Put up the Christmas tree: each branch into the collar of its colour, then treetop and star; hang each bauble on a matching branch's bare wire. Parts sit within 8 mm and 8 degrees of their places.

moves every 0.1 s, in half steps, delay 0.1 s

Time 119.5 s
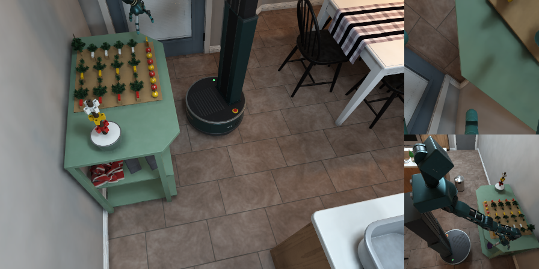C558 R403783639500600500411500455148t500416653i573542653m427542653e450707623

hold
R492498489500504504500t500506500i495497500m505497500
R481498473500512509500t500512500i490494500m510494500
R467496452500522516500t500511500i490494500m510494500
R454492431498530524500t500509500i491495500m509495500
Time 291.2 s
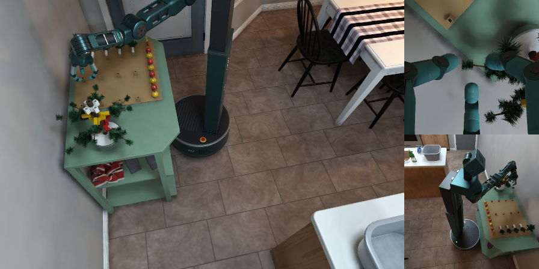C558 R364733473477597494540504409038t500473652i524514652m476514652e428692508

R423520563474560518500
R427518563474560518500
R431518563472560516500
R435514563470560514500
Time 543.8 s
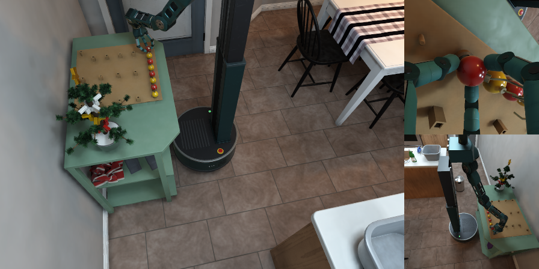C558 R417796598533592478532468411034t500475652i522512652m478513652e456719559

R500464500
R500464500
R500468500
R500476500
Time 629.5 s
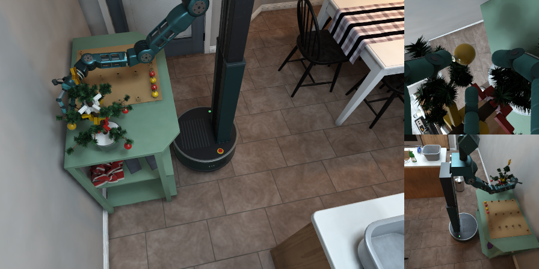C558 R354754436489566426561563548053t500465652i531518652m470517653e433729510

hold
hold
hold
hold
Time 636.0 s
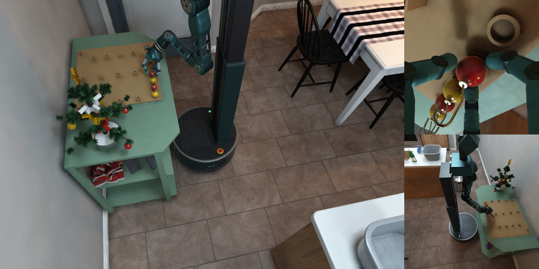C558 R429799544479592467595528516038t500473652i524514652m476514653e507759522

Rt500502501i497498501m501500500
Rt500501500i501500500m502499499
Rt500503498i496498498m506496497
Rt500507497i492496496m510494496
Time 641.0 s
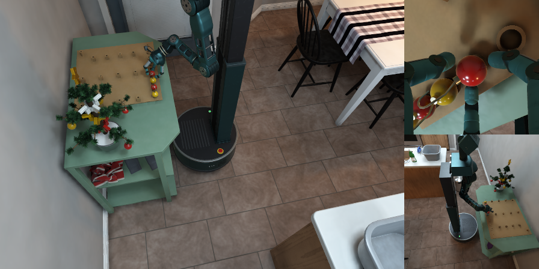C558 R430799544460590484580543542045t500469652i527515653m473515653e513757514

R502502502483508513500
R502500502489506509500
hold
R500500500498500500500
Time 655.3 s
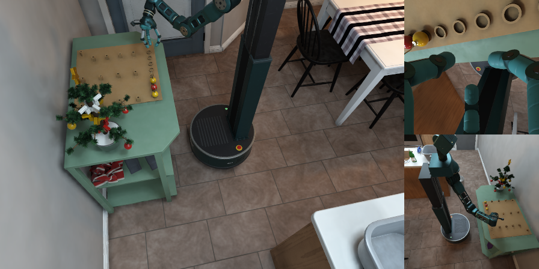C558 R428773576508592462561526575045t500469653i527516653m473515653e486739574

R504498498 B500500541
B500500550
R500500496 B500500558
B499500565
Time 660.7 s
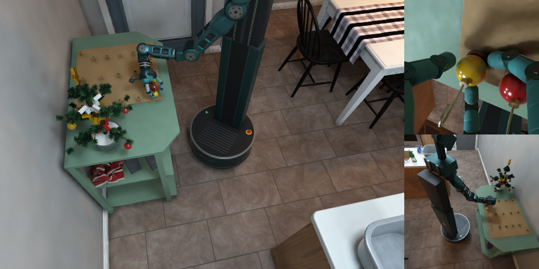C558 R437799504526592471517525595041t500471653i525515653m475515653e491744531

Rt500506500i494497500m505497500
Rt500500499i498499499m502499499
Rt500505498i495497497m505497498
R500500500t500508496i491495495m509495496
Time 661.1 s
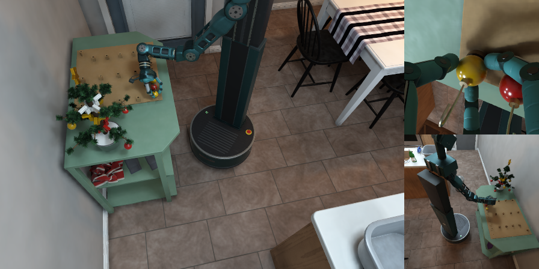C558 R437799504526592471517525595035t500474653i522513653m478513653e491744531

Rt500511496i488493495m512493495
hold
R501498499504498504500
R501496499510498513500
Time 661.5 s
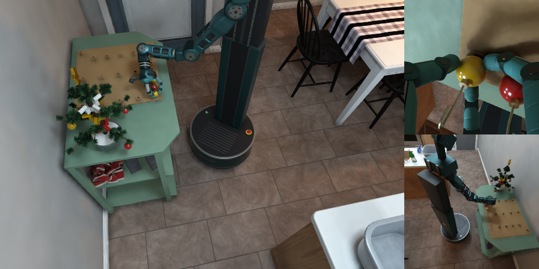C558 R437799504526592472517525595033t500475652i522512652m478512652e491744531

R504496496515496518500
R506498494520496523500
R506498494522496528500
R504498496524496530500
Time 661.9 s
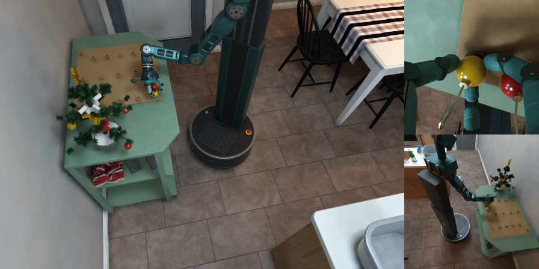C558 R437798503512598484512514598033t500475652i522512652m478512652e497749528

R506498497522496528500
R504500496524494527500
R506500494524494527500
R504500496522496528500
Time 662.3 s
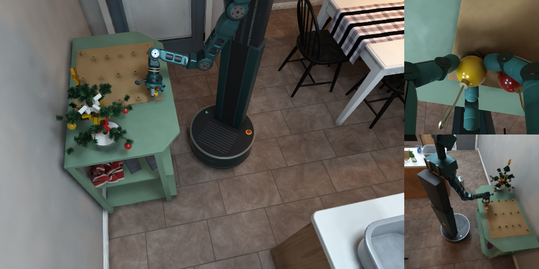C558 R438798503490599502506498600033t500475652i522512652m478512652e508754524

R506502497522496528500
R507504496522496528500
R504504496522496526500
R504504496521496524500
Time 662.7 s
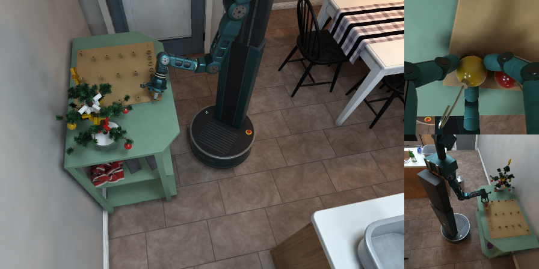C558 R438798503469593518505482598033t500475652i522512652m478512652e519757522

R503504497515496518500
R503502500510498513500t500507497i491495496m509495496
R500500500504498507500t500502499i497498499m503498499
Rt500499500i501500500m499500500
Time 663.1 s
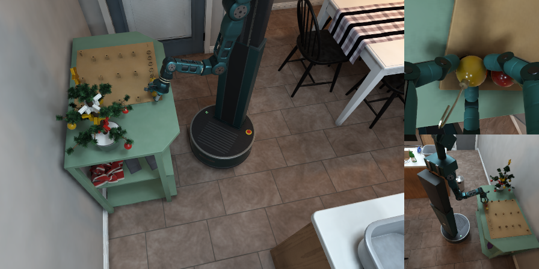C558 R439799503457586527506473596033t500475652i522512652m478513652e526759522

R500500500500500500500t500499500i501501500m499501500
Rt500498500i502501500m498501500
Rt500498500i502501500m498501500
Rt500496500i504502500m496502500
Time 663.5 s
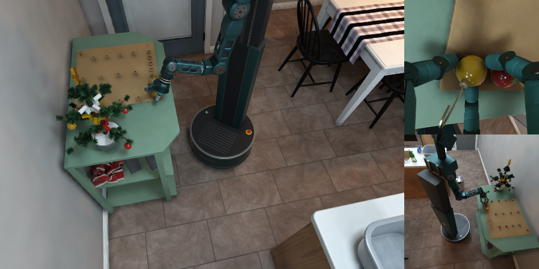C558 R438799503457586527506473596038t500473653i524514653m476514653e526759522

hold
hold
hold
hold
R500500500496502493500
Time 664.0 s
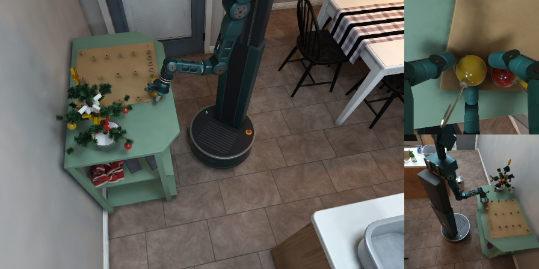C558 R439799503457586527506473596046t500469653i527516653m473516653e526759522

R499500501490502487500
R496498501485502482500
R496498504480504474500
R494498503478504472500
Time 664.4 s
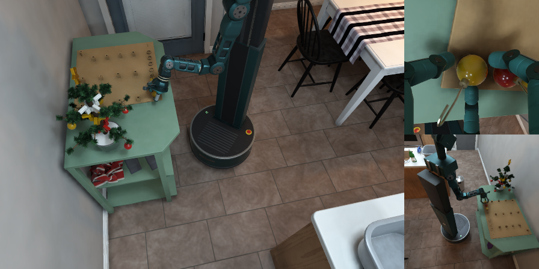C558 R438799503465591522505479598046t500469653i527516653m473516653e522758522

R494498503476504473500
R496498504476506473500
R496498504478506472500
R496500504476504470500
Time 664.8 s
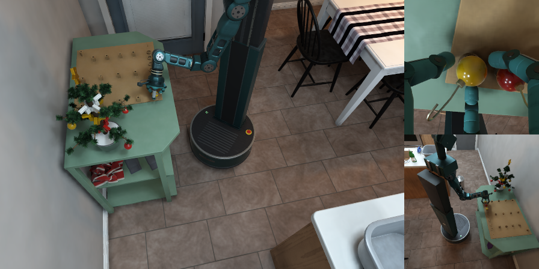C558 R438799503485599506506495600046t500469653i527516653m473516653e512755523

R494500503476504470500
R493500504478506472500
R494500506476504473500
R496502504478504474500
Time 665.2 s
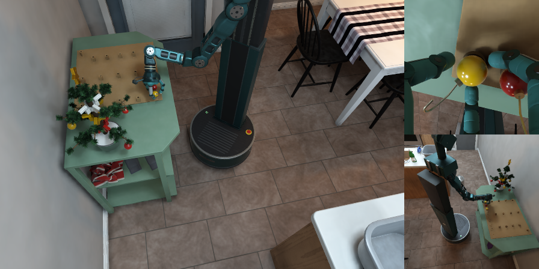C558 R437799503507599488510511599046t500469653i527516653m473516653e501751527

R497502503482504476500
R499500501485504482500
R499500501489502489500
R499502501494500494500
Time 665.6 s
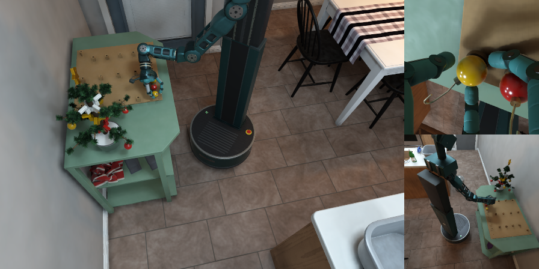C558 R437799504524593473516523596046t500469653i527516653m473516653e492745530

R499500501
hold
Rt500503500i497498500m503498500
Rt500505500i495497500m505497500
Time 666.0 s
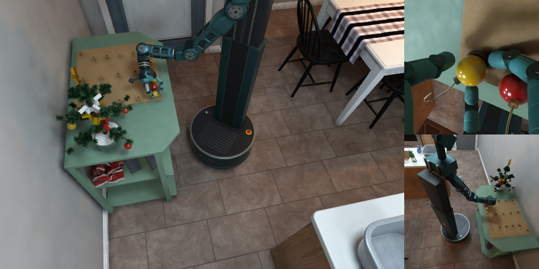C558 R437799504527592471517525595046t500469653i527516653m473516653e490744531

Rt500505500
Rt500505500i495497500m505497500
Rt500505500i495497500m505497500
Rt500502499i498499499m502499499
Rt500505498i494497497m507496497
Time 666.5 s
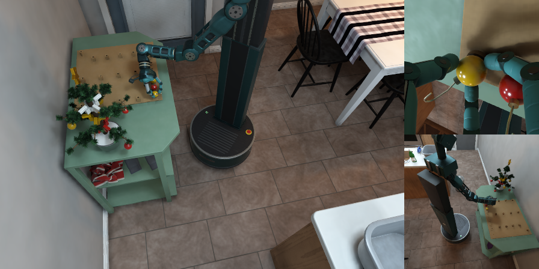C558 R437799504526592471517525595035t500475653i522513653m477513654e490744531

Rt500508497i490494495m511494495
R501498499t500509496i488493494m512493494
R501486499t500509496
R500474500i489494495
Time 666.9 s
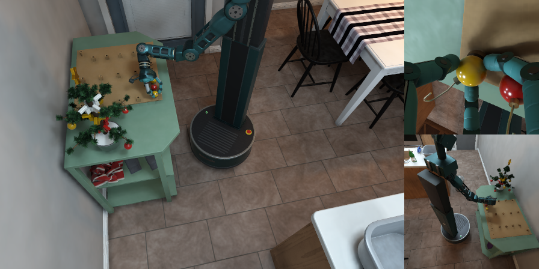C558 R437798504526592471517525595033t500475652i521512652m478513652e490744531

R501464501
R500458500
R500458500
R500462500
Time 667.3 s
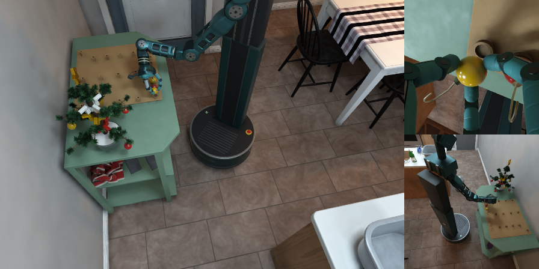C558 R437790504526592471517525595033t500475652i521512652m478513652e491744531

R500478500
hold
hold
hold
R492498497504498513500
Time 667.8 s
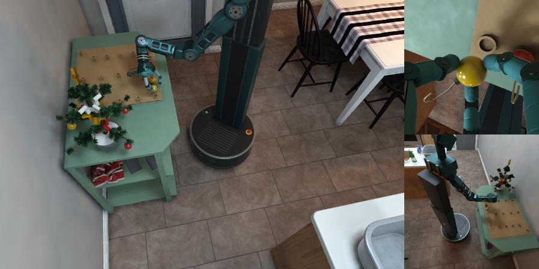C558 R437786504526592471517525595033t500475652i521512652m478513652e490744531

R480498494510496527500
R472500489517494543500
R466502486521494555500
R463498489527496561500
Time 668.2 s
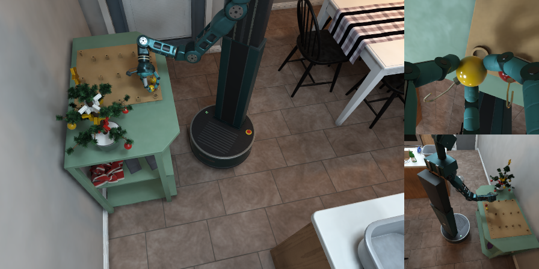C558 R433786503509597478510521597033t500475652i521512652m478513652e494746529

R465494490528496562500
R469486494528498562500
R472478500528500562500
R475470506529502561500
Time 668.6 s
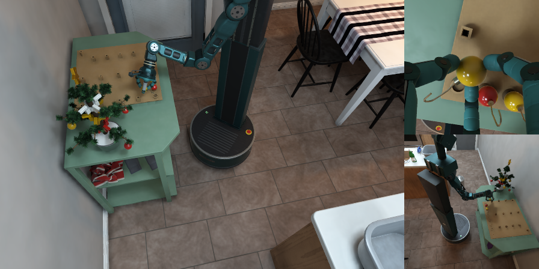C558 R424785501464593498501503600033t500475652i521512652m478513652e507753524

R476466513532502558500
R474472517538500555500
R469482520545496548500
R455504517555492533500
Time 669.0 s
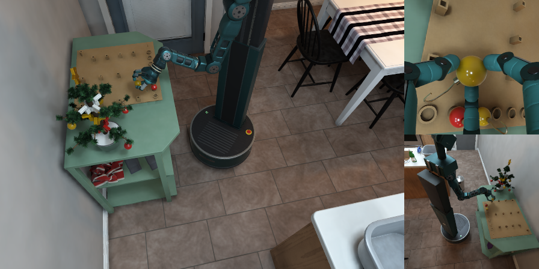C558 R417777504428567519506479598033t500475652i521512652m478513652e520758522

R443526514561488516500
R436536507564484502500
R436538504564482490500
R443532500562480483500
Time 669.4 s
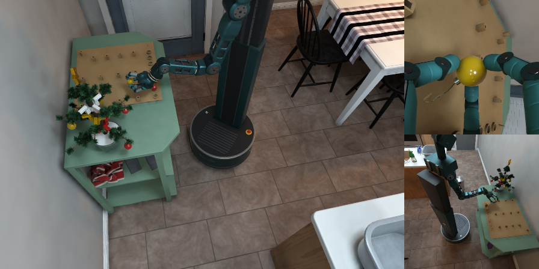C558 R405780508417542535503440580033t500475652i521512652m478513652e516757519

R451524496559478480500
R460516491558474479500
R466508489557470480500
R475502483552464482500
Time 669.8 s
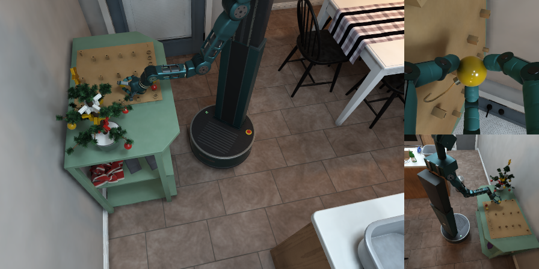C558 R394786507415535539482411543033t500475652i521512652m478513652e502750513

R485498476551460483500
R493498470550456488500
R502496465547454490500
R514496460542450492500
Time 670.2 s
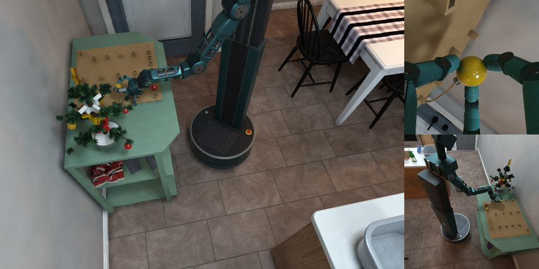C558 R389786502409532526466406497033t500475652i521512652m478513652e497747510

R524494456542448495500
R534492455541446499500
R544490454538446502500
R554488455540446503500
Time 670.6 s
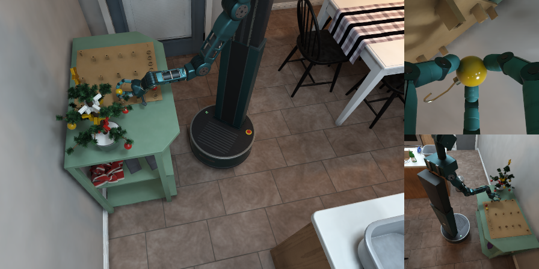C558 R394785492405532499472415455033t500475652i521512652m478513652e504751510

R560486455540444506500
R564482459541446507500
R569480462542448509500
R571478464542450512500
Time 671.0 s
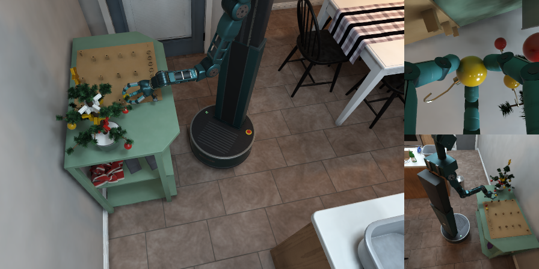C558 R407781481411534471500434425033t500475652i521512652m478513652e517756514

R569476465544450513500
R564476468547452513500
R560480469548454514500
R551482466549456516500
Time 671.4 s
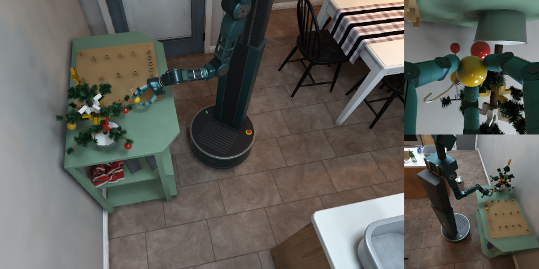C558 R423776473422540452535463414033t500475652i521512652m478513652e529759519

R543484461551458517500
R530488453551460517500
R517492444554462517500
R500496426554466517500
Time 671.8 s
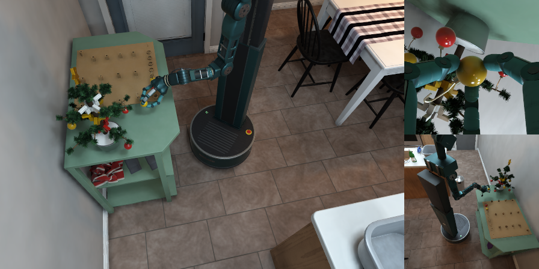C558 R432773465433551446564502423033t500475652i521512652m478513652e533760520

R485498411551468520500
R471492402541474521500
R461482404527482524500
R452468415504488530500
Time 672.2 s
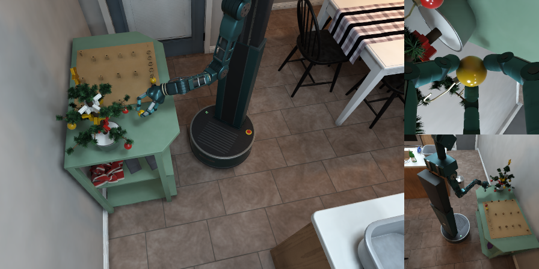C558 R430772446437561452576538447033t500475652i521512652m478513652e525758510

R451456430484492532500
R459454453469494531500
R470458473463492525500
R485470487469490517500
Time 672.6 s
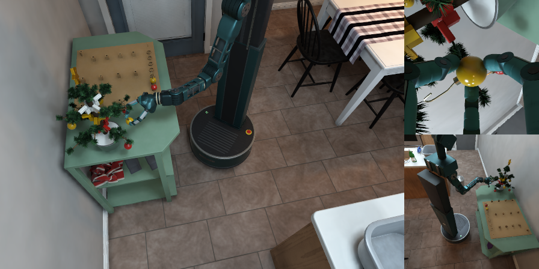C558 R420763430428542445569551449033t500475652i521512652m478513652e518754502

R493482496476492510500
R497492500
hold
hold
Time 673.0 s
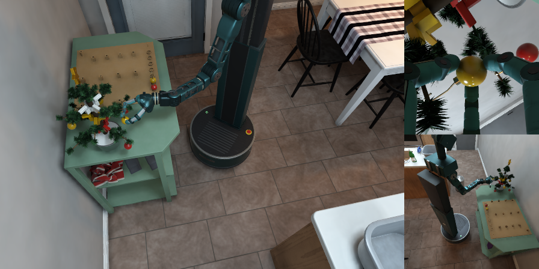C558 R417759428428525435568547444033t500475652i521512652m478513652e517754503

hold
R499500513499502501500
R497500523499504501500
R497502528m511492496
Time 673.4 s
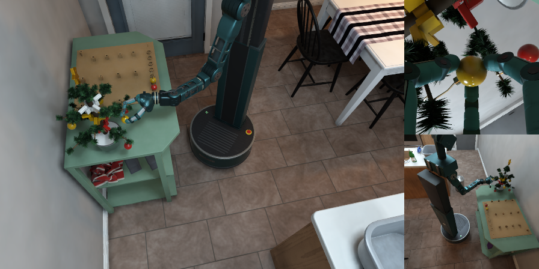C558 R417759430428525435567547443033t500475652i521512652m478513652e517754503

R496504527500502500500m511492496
R497512520m511492495
R499518513
R500520506m511492495
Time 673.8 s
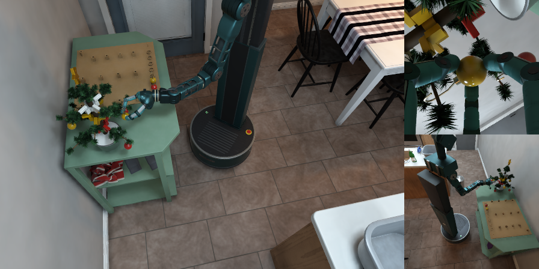C558 R416760435427524436566547442033t500475652i521512652m478513653e519755506

R500518500m511492495
Rm511492495
R500504500m511492495
Rm511492495
